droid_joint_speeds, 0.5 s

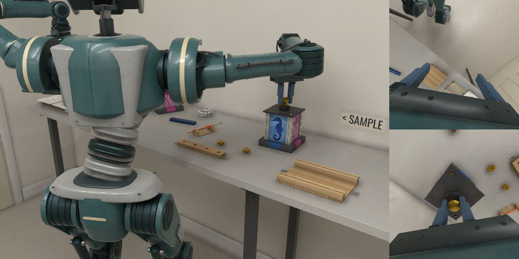R joints 117 80 -115 91 -85 91 162, 413 -502 172, -1 0 -100, -45 89 1, 27. L joints -19 121 32 115 121 -86 38, 367 319 285, 0 0 -100, 0 100 0, 110. Torso joints 373. Base. Camera -944 -407 562, 92 16 -35, 17 -99 -1

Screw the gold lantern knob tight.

[0.00, 0.01, 0.00, 0.01, -0.01, 0.00, 0.01, 0.66, 0.00, 0.00, 0.00, 0.00, 0.00, 0.00, 0.00, 0.00, 0.000, 0.000, 0.000, 0.000]
